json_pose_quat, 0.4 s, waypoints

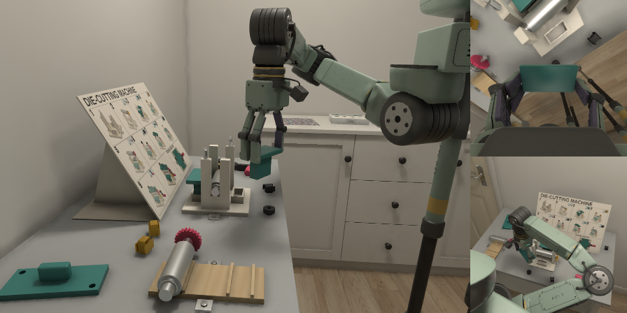R 530 77 933, 0 0 -100, -47 -88 0, 89. Base. Camera 444 753 1118, 21 -94 -28, -97 -22 2
{"arm": {"position": [0.530, 0.077, 0.933], "rotation": [0.002, -0.970, 0.242, -0.001], "gripper": 0.089}, "base": [0.000, 0.000, 0.000]}

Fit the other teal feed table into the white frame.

{"arm": {"position": [0.572, 0.032, 0.958], "rotation": [0.000, -1.000, -0.026, 0.001], "gripper": 0.080}}
